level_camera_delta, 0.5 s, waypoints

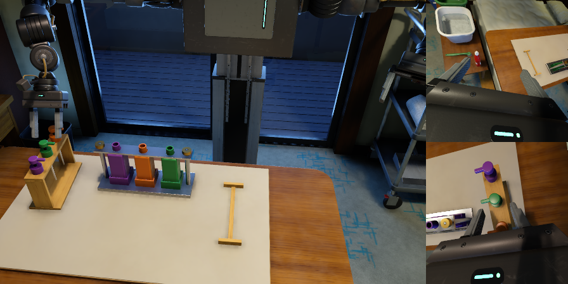R -466 637 859, -2 84 -54, -100 1 4, 56. L 467 473 760, -42 64 -65, -85 -3 53, 110. Base. Camera 820, 0 61 79, 100 -1 0

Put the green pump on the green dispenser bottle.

R499503501499496500500 L500500500 B500500500
